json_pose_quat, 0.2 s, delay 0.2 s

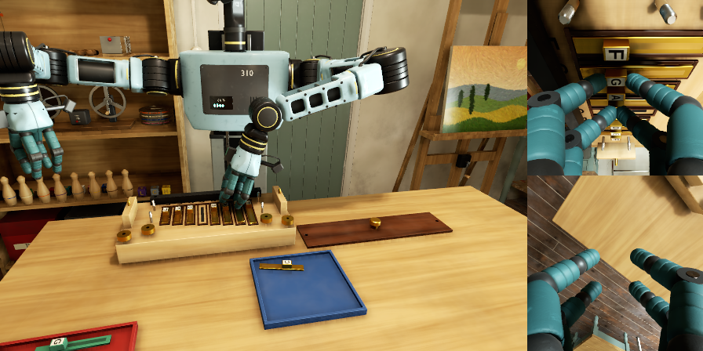R 460 -383 192, 0 0 -100, 62 78 0, 27, tips 19 -22 131, 19 22 131, -19 22 131, -19 -22 131. L 393 -6 79, 5 -37 -93, 99 14 0, 16, tips 19 17 131, 19 -15 131, -19 -4 131, -19 7 131. Base. Camera 1083 46 442, -92 4 -40, 4 100 1
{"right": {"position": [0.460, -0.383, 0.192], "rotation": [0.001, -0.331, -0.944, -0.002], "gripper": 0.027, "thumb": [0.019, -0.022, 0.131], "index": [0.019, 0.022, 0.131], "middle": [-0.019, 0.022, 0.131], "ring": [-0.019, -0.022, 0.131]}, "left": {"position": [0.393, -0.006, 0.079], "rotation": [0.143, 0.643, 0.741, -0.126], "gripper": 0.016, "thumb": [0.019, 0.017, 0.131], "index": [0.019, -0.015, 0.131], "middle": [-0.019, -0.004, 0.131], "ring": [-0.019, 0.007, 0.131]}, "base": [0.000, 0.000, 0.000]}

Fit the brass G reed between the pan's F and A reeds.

{"right": {"ring": [-0.019, -0.022, 0.132]}, "left": {"position": [0.394, -0.006, 0.077], "gripper": 0.001, "thumb": [0.019, 0.009, 0.128], "index": [0.021, -0.001, 0.125], "middle": [-0.019, 0.011, 0.123], "ring": [-0.019, -0.007, 0.124]}}
